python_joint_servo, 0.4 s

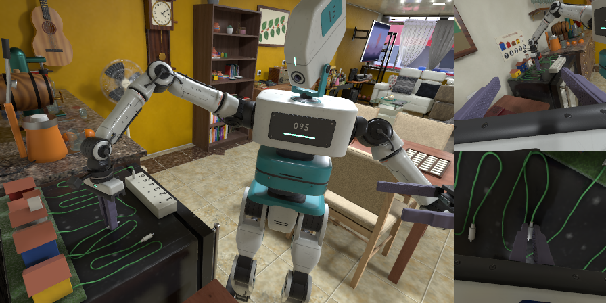R joints -45 131 0 78 -38 52 1, 455 -524 20, 2 5 -100, -25 -97 -6, 11. L joints 25 45 8 100 -50 88 -60, 422 213 290, 7 -100 -7, -99 -6 -15, 128. Torso joints 375. Base. Camera 963 -28 590, -88 -23 -42, -28 96 7
right.servo_j([-0.793, 2.282, 0.000, 1.363, -0.657, 0.914, 0.016])
right.gripper.move(0.011)
left.servo_j([0.444, 0.787, 0.148, 1.751, -0.872, 1.535, -1.040])
left.gripper.move(0.128)
torso.move(0.375)
base.move(0.000, 0.000, 0.000)

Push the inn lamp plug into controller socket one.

right.servo_j([-0.607, 2.123, -0.027, 1.448, -0.756, 0.839, -0.231])
right.gripper.move(0.000)
left.servo_j([0.443, 0.787, 0.149, 1.753, -0.872, 1.534, -1.039])
